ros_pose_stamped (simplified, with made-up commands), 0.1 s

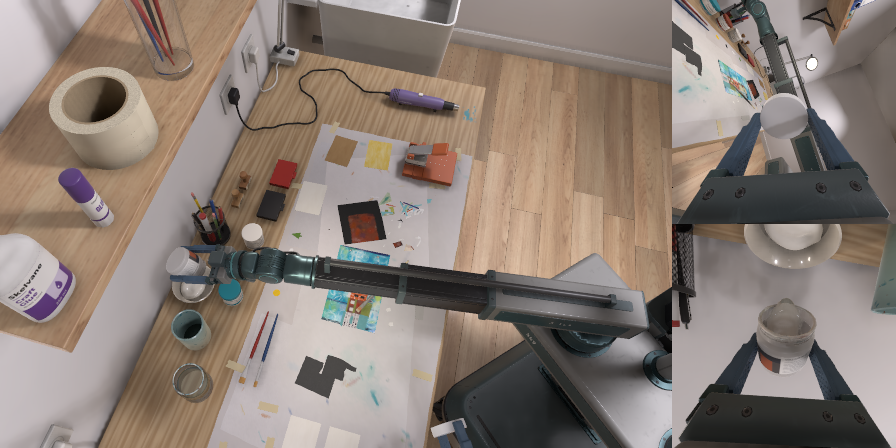R 811 -768 151, 76 -60 -27, 62 78 1, 66. L 486 -140 216, -26 -97 0, -25 7 97, 66. Camera 741 -158 1252, -25 -41 -88, -87 50 1
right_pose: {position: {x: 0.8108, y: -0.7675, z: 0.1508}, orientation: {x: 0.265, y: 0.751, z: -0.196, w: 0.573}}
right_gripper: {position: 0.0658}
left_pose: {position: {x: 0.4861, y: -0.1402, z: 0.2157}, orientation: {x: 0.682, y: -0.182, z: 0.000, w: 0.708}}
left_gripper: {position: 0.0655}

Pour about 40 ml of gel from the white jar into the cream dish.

right_pose: {position: {x: 0.8195, y: -0.7762, z: 0.1875}, orientation: {x: 0.247, y: 0.704, z: -0.217, w: 0.630}}
right_gripper: {position: 0.0562}
left_pose: {position: {x: 0.4862, y: -0.1403, z: 0.2158}, orientation: {x: 0.683, y: -0.182, z: 0.000, w: 0.708}}
left_gripper: {position: 0.0556}
